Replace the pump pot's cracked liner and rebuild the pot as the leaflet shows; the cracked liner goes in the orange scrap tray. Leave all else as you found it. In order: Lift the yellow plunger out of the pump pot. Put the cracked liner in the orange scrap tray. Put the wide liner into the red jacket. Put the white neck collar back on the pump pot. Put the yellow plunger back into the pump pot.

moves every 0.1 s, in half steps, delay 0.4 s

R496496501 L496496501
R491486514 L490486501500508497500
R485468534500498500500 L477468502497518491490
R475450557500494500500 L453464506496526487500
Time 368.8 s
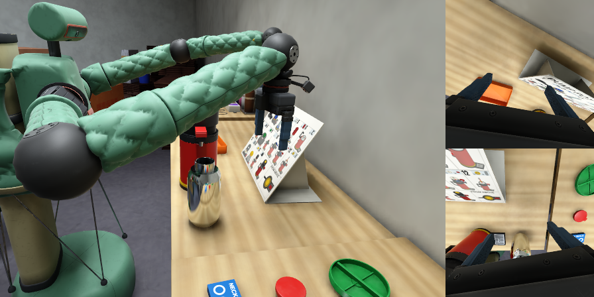C521 R537553420500600500537500407110e442537347 L555542557500600500537500407110e447504623

R466436571499492499500 L428476508496532487493
R463432580500492500500 L414486508496534487500
R464434581500494500500e532448530 L409488506496534487493
R464444584500494500500 L411490505496534487500
R460452588500492500494 L409490504496534487493
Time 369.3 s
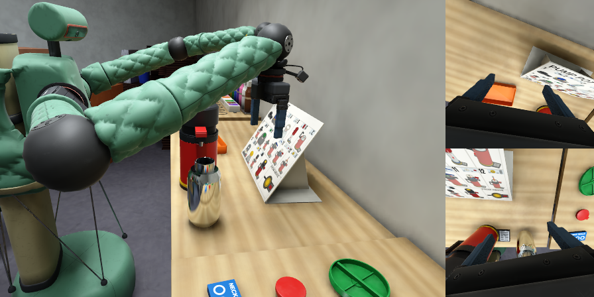C521 R532544431500600500541500409110e446531350 L546537557508600498519496402093e441501635

R458462595501492501500 L407490504495536486500e456512567
R458472598501492501491 L406490506495536486492
R455482601500492500500e539454546 L406490506496536487500
R455486601500494500496e537454547 L406490506496536487493
R455486601501494499500e537454550 L407490504496534487500
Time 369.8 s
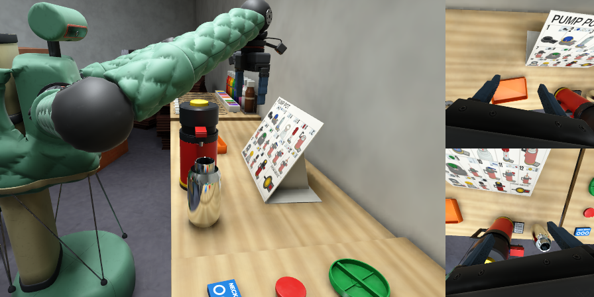C521 R522530455500600500547500412104e454518359 L522535558519598490486492401079e427502657

R457488599503492500496e538456555 L407490504496534487493
R455490601501492501500e541456560 L405490505496536487500
R455488598500494500496e541458563 L408490505496536487493
R455488598500494500500e540456567 L408490505496534487500
R455488601500492500497e539454573 L405490505496534487495
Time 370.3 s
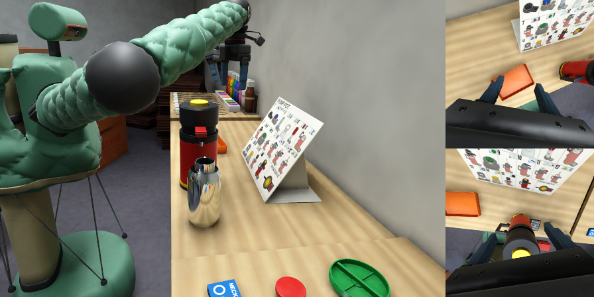C521 R511526482500600500553500415093e463506371 L497532560527594479454494411057e413507674

R454488602500492500500e538454577 L415490504496532487500
R455488601500492500496e536458579 L431490503497526491500
R457488599503492500500e535458586 L453492500499518496500
R458488598503494500500e532460586 L480496500
R461490587501494501500e528466581 L494498500
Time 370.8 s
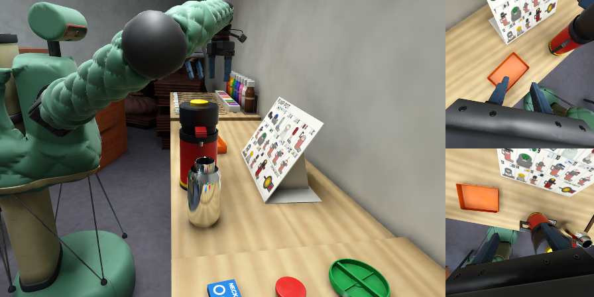C521 R499524509500600499558499419086e472492389 L473530561531589467428499431045e399513686

R469492566500494500500e521478566
R481492541e515488544
R490494515500500500497
R496496501500500500497
hold
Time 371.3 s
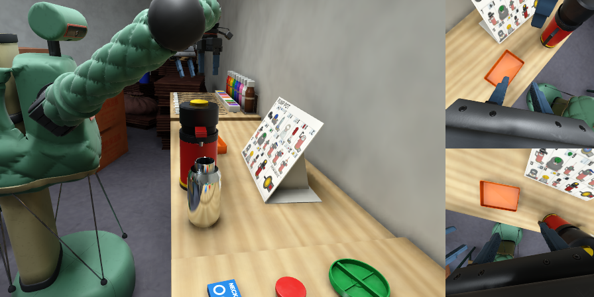C521 R489522533500600499563500423082e478482409 L467530561530588464423500436045e396514689

L499498499499500499500
hold
hold
hold
L497498500
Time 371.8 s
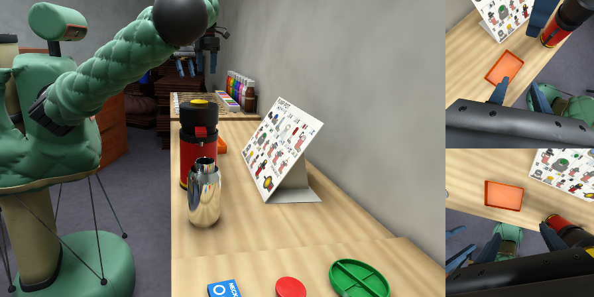C521 R488522535500600499564499423079e478481411 L467530561530588464423500436045e396514689

hold
hold
R496494498 L494496500
hold
L497496500
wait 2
B500500499
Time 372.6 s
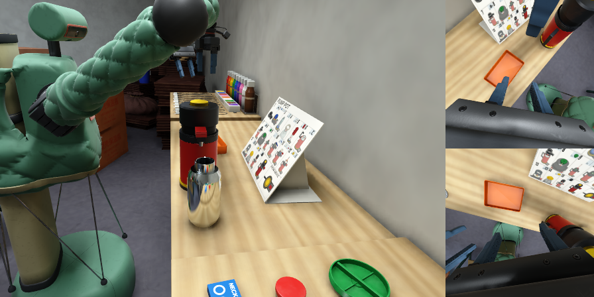C521 R488521535500600499564499423079e478481411 L466530561530588464423500436045e396515689

B501501492
B503503479
B505506464
B506508451
B508509442
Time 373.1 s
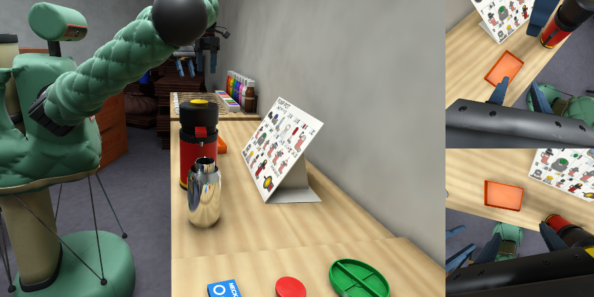C521 R488521534500600499563499422079e477481410 L467530560530588463422500437045e397515688

L496496498 B509509433
B510510429
B510511426
B510511427
B509509433
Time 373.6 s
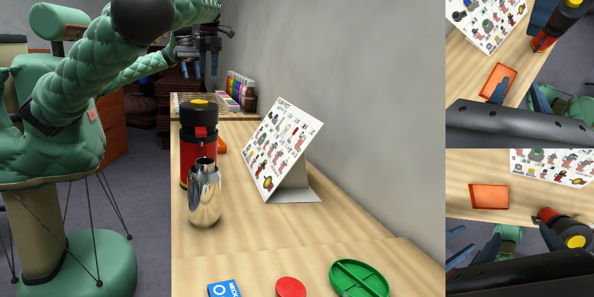C521 R491521510500600499547499412079e457481390 L476530540522588458412500453045e431515679

B508508439
B507507450
B505506462
B503504475
B502502489
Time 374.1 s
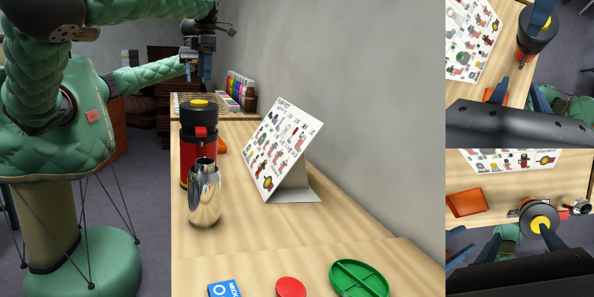C521 R488521476500600499523500403079e424481369 L481529509511588454403500477045e474514655

hold
hold
hold
hold
R499518501 L500522494
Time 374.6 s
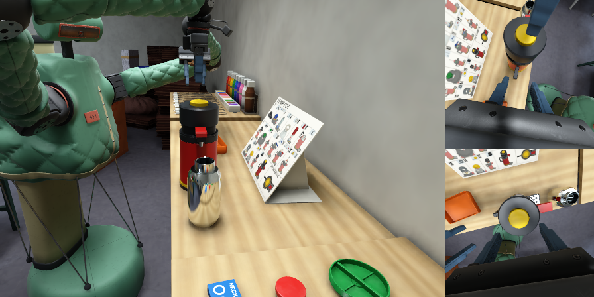C521 R486521466500600499515500401079e413481365 L481529500507588453401500485045e486514646

R501538501 L503548489
R504550502e517522495 L505570482
R503554503501502499500e516522496 L505580479
R500548503e516522496 L505584479500502500500
R497542503500500500493e517522498 L505586479
R497532503e516518499 L505580479
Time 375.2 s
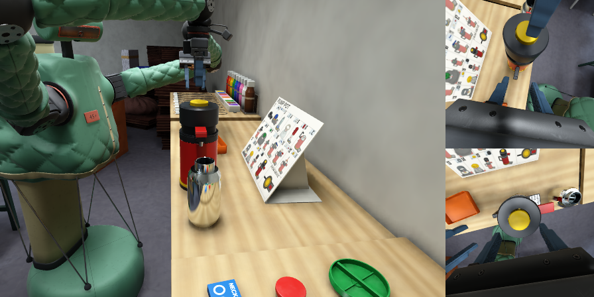C521 R486527467500600499515499401079e415483364 L481537498507588453401500485045e488519644

R499524501e513514499 L503572477
R499510501 L502562476
L502550476500500500491
L502540482
L502528487e507516485
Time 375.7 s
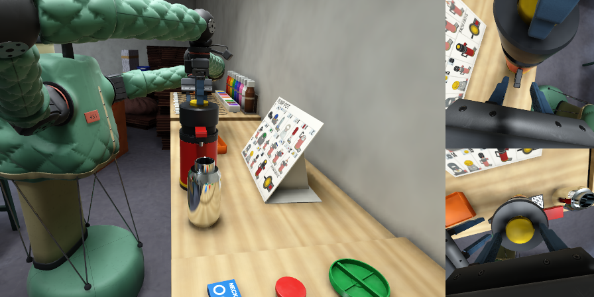C521 R487539467500600500514500401072e417487362 L483560492507588453401500486045e492530640

L500512494
hold
hold
R499502501500500500460 L499496501500500500473
R499502501500500500460
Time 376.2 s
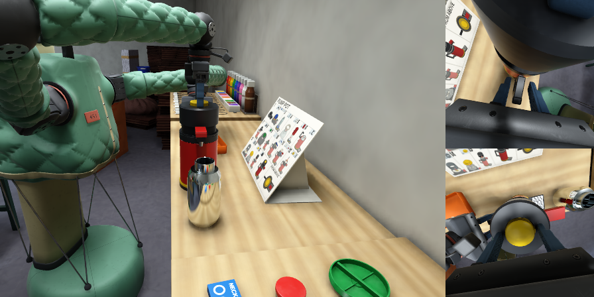C521 R487540467500600500514500401072e417487362 L484572486506588454401500486036e495535636

R499502501500500500460
R497502503500500500490
R497502503500500500490
R497502503500500500490
hold
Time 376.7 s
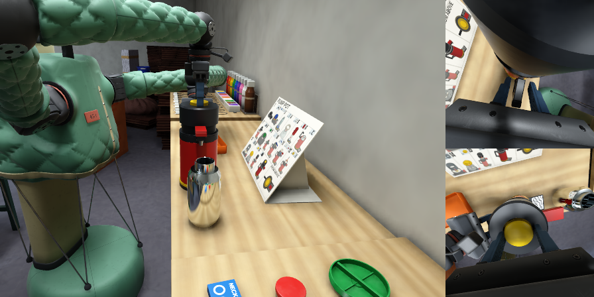C521 R487540467500600500514500401055e417487362 L484572486506588454401500486024e495535636

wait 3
R497494503 L500508503
R499486501 L499518501
R499480501 L499520501
R500474500
R500464500
R497458500 L499518501
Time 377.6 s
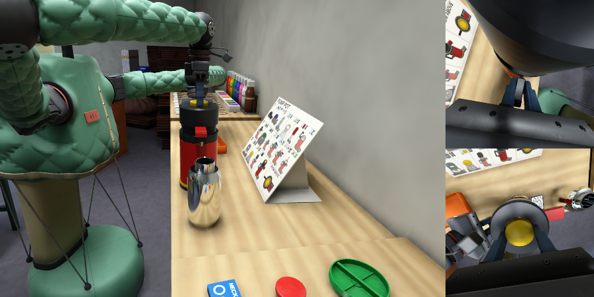C521 R487539467500600500514500401055e417487362 L484572486507588453401500486017e495536636

R499464501 L499508501
R500456503e498486510 L499498501506500500528
R500432503e497476514 L499496501
R497408503e497470517
R494398503e497468520
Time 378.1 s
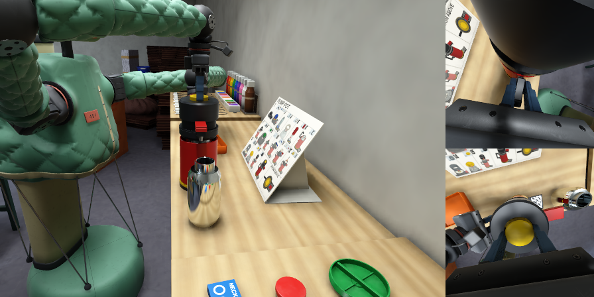C521 R487534466500600500514500401055e416486363 L484572486507587452401500486017e494536636

R496396504e498468521
R498396504e501468524
R500398503e502468526
R497418503e504476521
R497440503e507484516
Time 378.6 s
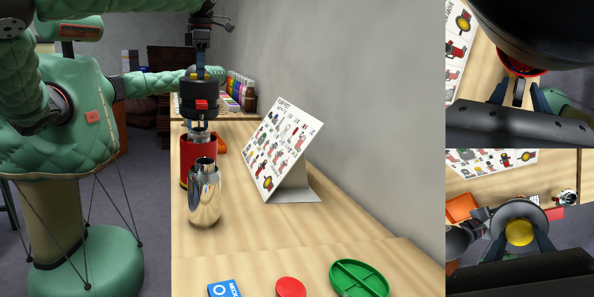C521 R487513466500600500514500401054e413477367 L484572486507588454401500486045e495535635

R499468501e510494510
hold
hold
R497496503
hold
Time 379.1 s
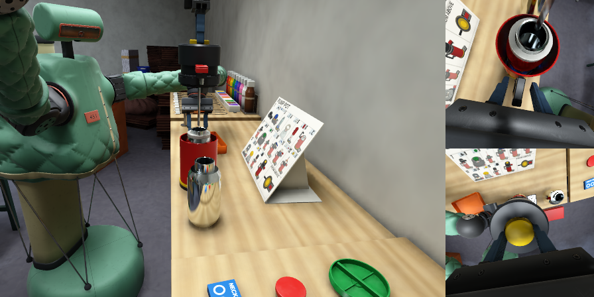C521 R487492467500600500514500401054e411470371 L484572486507589454401500486045e495535635

hold
hold
R496496504
hold
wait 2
R472494491 L497476503503500500504
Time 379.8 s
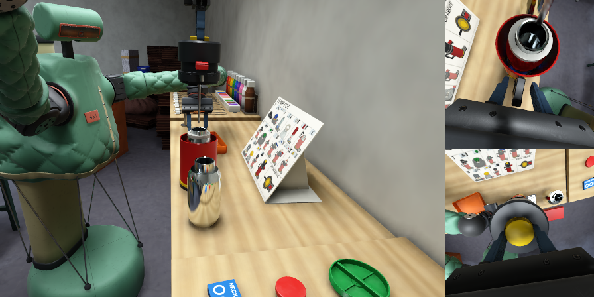C521 R487492466500600500514500401054e411470371 L484572486507589454401500486045e495535635

R442494480 L498452504507500502509
R414494468e451518458 L496438501510498502500
R398496462e437520452 L496438498513496502509
R392496459e436526450 L499440490517492503500
R392496459e436530450 L503446483520486506505
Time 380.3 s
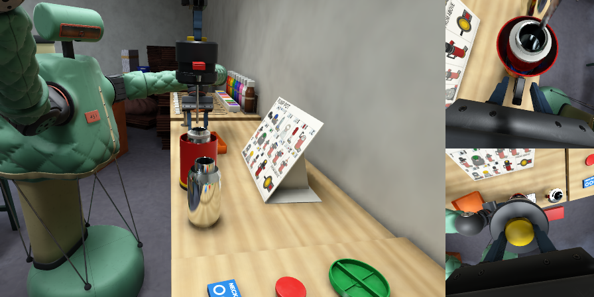C521 R481492465500600500514500401054e408471368 L485567486506590456401500486051e495531634

R396496461e436532453 L505460473521478508500
R395496462e435536455 L505472468522472509504
R395494462e436538459 L504482463521470508500
R393494464e436542459 L504490463521470508504
R392494462e432544460 L504496463520470509500
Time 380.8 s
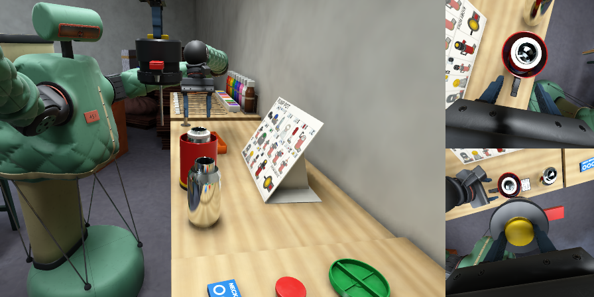C521 R453492453500600500514500401054e388478354 L485553482506596472403498475065e496516622

R396494464e436546465 L502498462518470507503
R414494471e451542472 L502500465518470507500e502474424
R437494480e467534479 L502498468517474506500
R468494492e483518488 L502498482508484503500
hold
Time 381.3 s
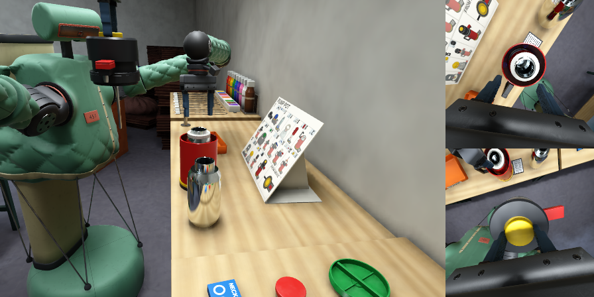C521 R425492442500600500514500401054e368489344 L486551472503600492414498449076e497506601

hold
hold
R496496501
L497500500501500499497
L499514501
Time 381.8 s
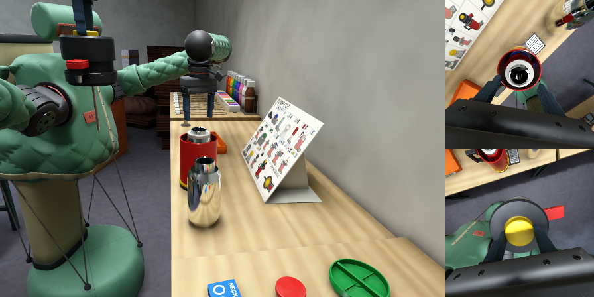C521 R417492439500600500514500401054e363492341 L487551467500600500422500438076e497502593

L500530500
L500538500499500501497
L499536501499502501492
L497530503
L497522503
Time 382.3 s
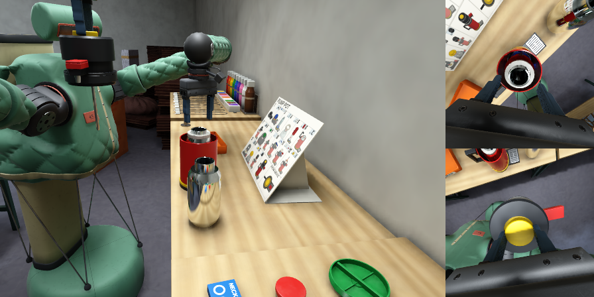C521 R417492439500600500514500401054e363492341 L487555466501600501422501438073e498503592

L497510503
hold
L499498501500500500482
hold
hold
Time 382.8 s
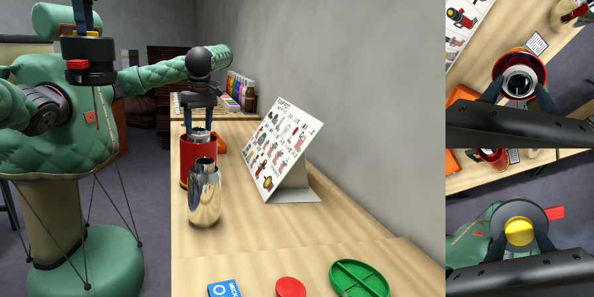C521 R417492439500600500514500401054e363492341 L487563467500600500421500438065e499508592

hold
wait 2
L500472503e496488496
L500440503e490472496
L497408503e487462493
L496390501e486458491
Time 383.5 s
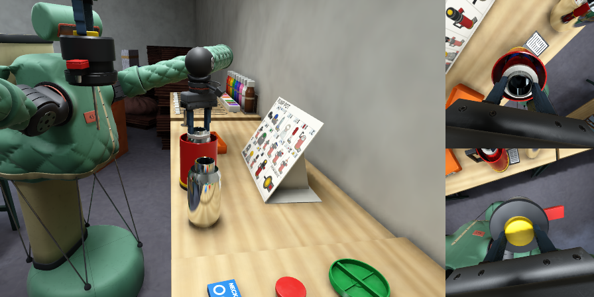C521 R417492439500600500514500401054e363492341 L487563466500600500421500438052e499508592

R497494503 L497386503e483456491
L498388504e482456493
L500388514e480456500
L499398531e483464514
L500424564e486482546
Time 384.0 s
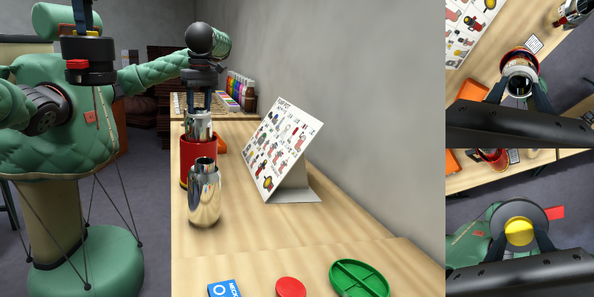C521 R417492439500600500514500401054e363492341 L487540466500600500421500438052e495497592

L501452593e490498573
L502478609e491512592
L502490612e491520595
L502500609e488524595
L502504609e485528597
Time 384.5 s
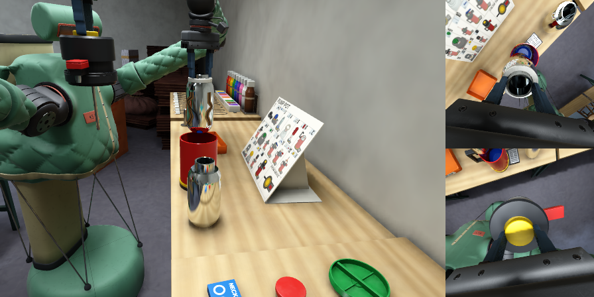C521 R417492439500600500514500401054e363492341 L487518479500600500421500438052e490488603

L502514606e482534594
L502528606e481542596
L501542602e480548591
L501550596e478552587
L502554595e474554586
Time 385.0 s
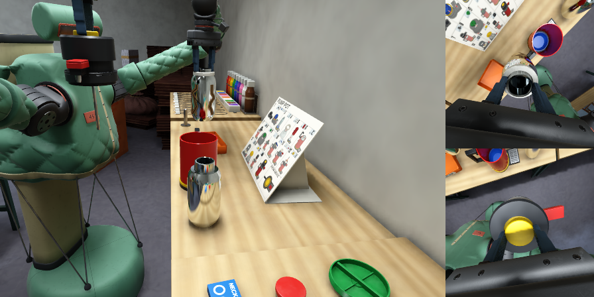C521 R417492439500600500514500401054e363492341 L488519508500600500421500438052e485493631

L501552593e470554584
L501552593e464556587
L499554595e459556584
L501552593e453552581
L501550591e450550575
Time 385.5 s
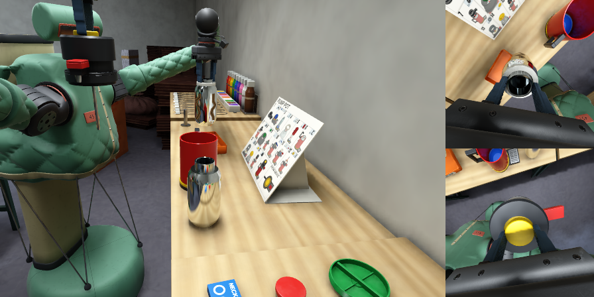C521 R417492439500600500514500401054e363493341 L489533534500600500421500438052e476507656

L501540574
L499528554
L498514530
L500500508
hold
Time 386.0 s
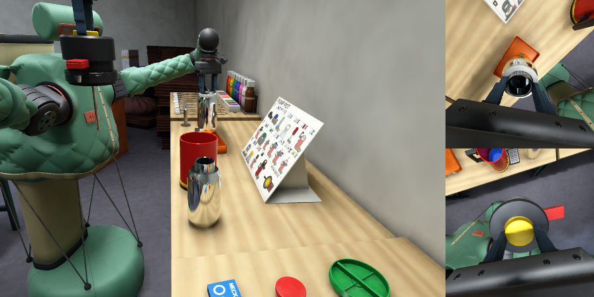C521 R417492439500600500514500401054e363493341 L489548558500600500421500438052e463520678

hold
hold
hold
L500522500
L501548499
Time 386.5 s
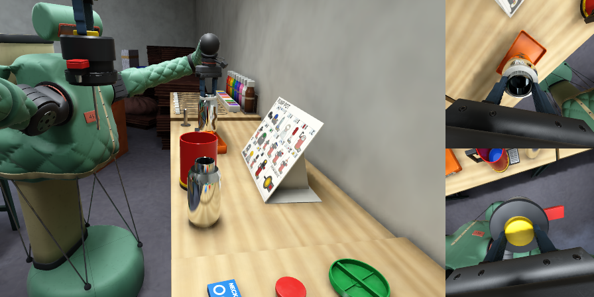C521 R417492439500600500514500401054e363493341 L489550562500600500421500438052e461522681

L501558501e503522503
L499552501
L497538503
L496530501500500500526
L497514500
hold
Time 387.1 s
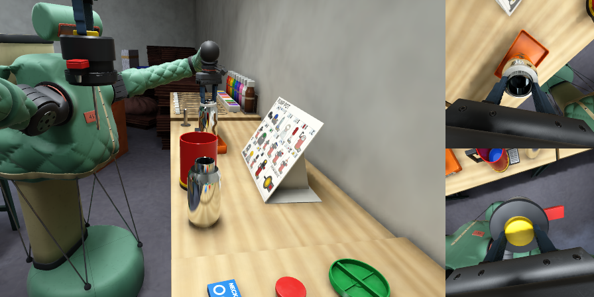C521 R417492439500600500514500401054e363493341 L490561562500600500421500438052e461527682

hold
hold
hold
L499472496
L499448482
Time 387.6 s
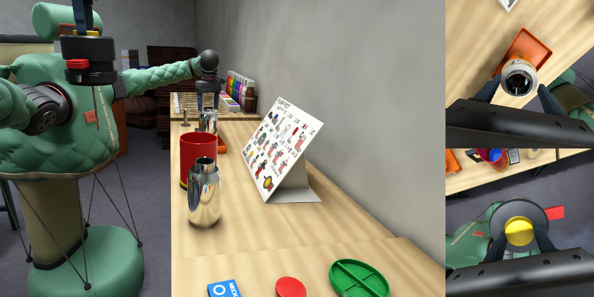C521 R417492439500600500514500401054e363493341 L490566561500600500421500438078e461529682

L500450448e542468451
L502464415e564464422
L502480398e573470408
L501492394e570476405
L500496392e567480400
L501496394e563482395
